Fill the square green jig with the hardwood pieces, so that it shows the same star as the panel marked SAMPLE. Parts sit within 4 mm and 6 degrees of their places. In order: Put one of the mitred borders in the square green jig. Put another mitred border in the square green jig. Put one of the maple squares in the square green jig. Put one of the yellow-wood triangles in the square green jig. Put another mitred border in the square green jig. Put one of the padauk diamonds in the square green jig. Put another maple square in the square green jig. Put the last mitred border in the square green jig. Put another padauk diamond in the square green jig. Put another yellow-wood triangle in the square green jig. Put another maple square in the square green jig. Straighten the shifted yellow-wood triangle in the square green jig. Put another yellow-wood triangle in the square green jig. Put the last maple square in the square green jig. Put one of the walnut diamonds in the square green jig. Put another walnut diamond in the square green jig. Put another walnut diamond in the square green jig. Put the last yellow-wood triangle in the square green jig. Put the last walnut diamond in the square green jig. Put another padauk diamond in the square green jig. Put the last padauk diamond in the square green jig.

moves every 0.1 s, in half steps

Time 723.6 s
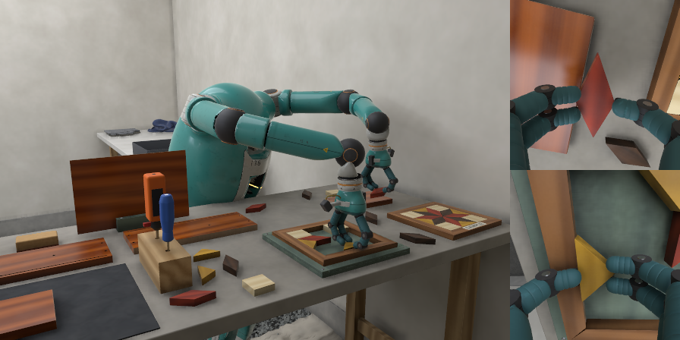C512 R558605497504600498451504587023t500478630i512518631m488518631e485531516 L602594594510599508560500420029t500525630i512479631m488479631e588524662

hold
hold
Rt500507496i500494497m500494497
Rt500500501i500499500m500499500
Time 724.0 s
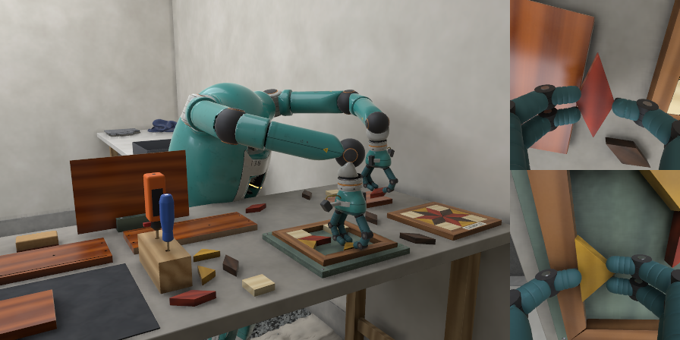C512 R558605497504600497451504587023t500478629i512518631m488518631e485531516 L602594593510599508560500420029t500525630i512479631m488479631e588524662

R499500497t500498500i500501500m500501500
R501498498t500497500i500503500m500503500
R500496500t500495500i500504500m500504500
R500492500t500491501i500509499m500509499
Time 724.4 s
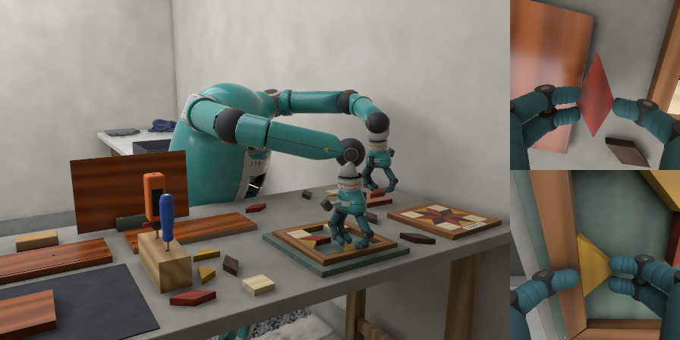C512 R558604496504600498451504587029t500475629i512521631m488521632e485531516 L602594593510599508560500420029t500525630i512479631m488479631e588524662

R500484500t500491501i500511499m500511499 Lt500485492
R497476498500502500500
R482478487500514500500t500497500i500505500m500505500
R465482473500528500500e471480489
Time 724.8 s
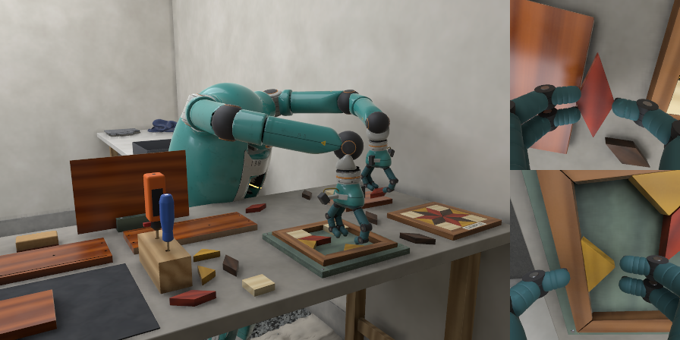C512 R556600494504600497457504590046t500467630i512531630m488531631e483529515 L602594593510599508560500420029t500525630i512479631m488479631e588524662

R448486463502538501500t500500499
R436486456502546501500
R427492448502554501500
R422488443502560501500
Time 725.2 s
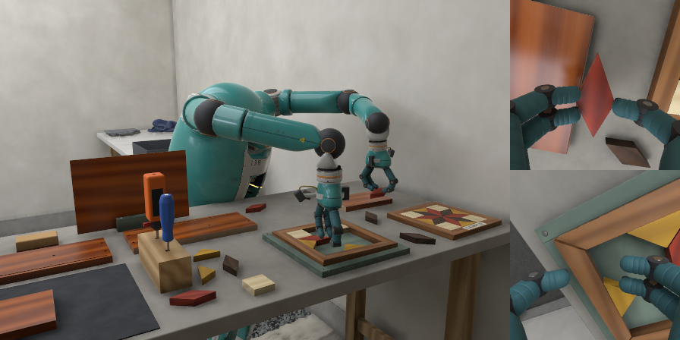C512 R541597484502600497493503600046t500467629i512531631m488531631e473525512 L602594593510599508560500420029t500525630i512479631m488479631e588524662

R419490441502562501500
R416496441502562501500
R416500441502562501500e455486493
R417504440503562499500
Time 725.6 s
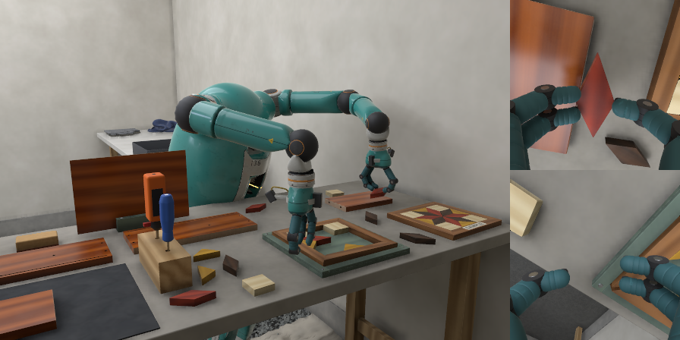C512 R523596471500600498540502592046t500467629i512531631m488531631e461523510 L602594593510599508560500420029t500525630i512479631m488479631e588524662

R421506442503560499500
R421508444503558499500
R432510451500552500500
R444510458500544500500
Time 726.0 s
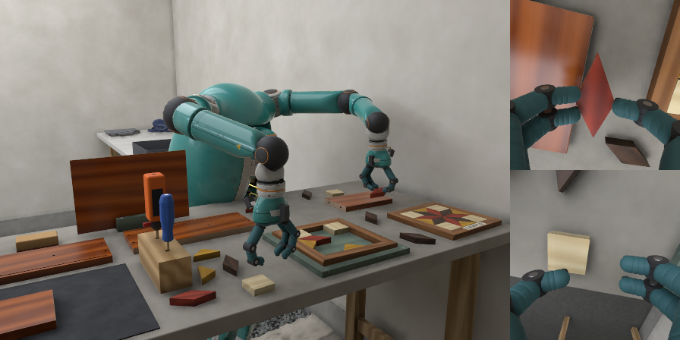C512 R508598460500600500571500570046t500467629i512531631m488531631e454523509 L602594593510599508560500420029t500525630i512479631m488479631e588524662

R454508467500534500500
R464506475500526500500
R481502486500514500500
hold
